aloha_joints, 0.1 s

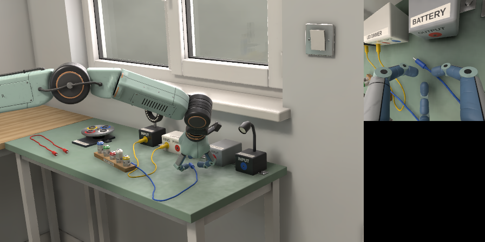R joints 29 69 38 -137 -72 -108, 653 -207 25, 27 52 -81, -37 -72 -59, 30, tips 0 -22 133, 21 12 132, -21 12 132. Torso joints 248. Base. Camera -295 -1435 601, 58 77 -27, 79 -61 -6
[0.500, 1.205, 0.655, -2.390, -1.255, -1.876, 0.21, 0.000, -0.022, 0.133, 0.021, 0.012, 0.132, -0.021, 0.012, 0.132, 0.248, 0.000, 0.000, 0.000]

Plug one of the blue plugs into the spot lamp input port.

[0.486, 1.228, 0.622, -2.389, -1.252, -1.872, 0.17, 0.000, -0.019, 0.133, 0.017, 0.010, 0.132, -0.017, 0.010, 0.132, 0.248, 0.000, 0.000, 0.000]
